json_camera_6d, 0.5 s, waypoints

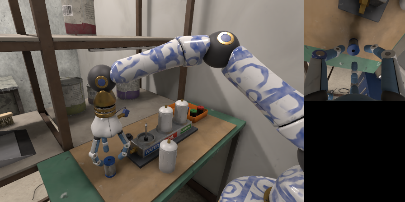R -138 175 522, -3 93 37, 49 33 -80, 54, tips 0 -35 147, 31 18 146, -30 18 146. Base. Camera 460, 3 -92 -38
{"arm": {"position": [-0.138, 0.175, 0.522], "rotation": [0.870, -0.160, 0.467, 0.493, 0.335, -0.803], "gripper": 0.054, "thumb": [0.000, -0.035, 0.147], "index": [0.031, 0.018, 0.146], "middle": [-0.030, 0.018, 0.146]}, "base": [0.000, 0.000, 0.000]}

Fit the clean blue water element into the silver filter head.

{"arm": {"position": [-0.142, 0.209, 0.539], "rotation": [0.870, -0.159, 0.467, 0.493, 0.343, -0.800], "gripper": 0.038, "thumb": [0.000, -0.025, 0.147], "index": [0.025, 0.014, 0.146], "middle": [-0.023, 0.013, 0.146]}, "base": [0.000, 0.000, 0.000]}
